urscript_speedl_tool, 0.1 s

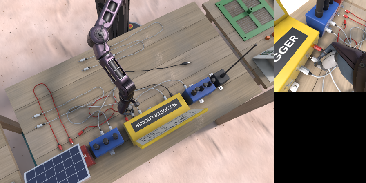R 32 1187 273, 53 85 -9, -76 42 -49, 4, tips 14 27 105, 13 48 106, 6 38 53, -9 36 47, -18 35 43. Base. Camera 1231, 5 95 31, 100 -6 0

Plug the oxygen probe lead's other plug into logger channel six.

speedl(in_tool([0.025, 0.001, 0.008, 0.00, 0.00, 0.00]), a=5)
rq_move(255)
set_thumb([0.000, 0.000, 0.000])
set_index([0.000, 0.000, 0.000])
set_middle([0.000, 0.000, 0.000])
set_ring([0.000, 0.000, 0.000])
set_little([0.000, 0.000, 0.000])
set_base([0.000, 0.000, 0.00])
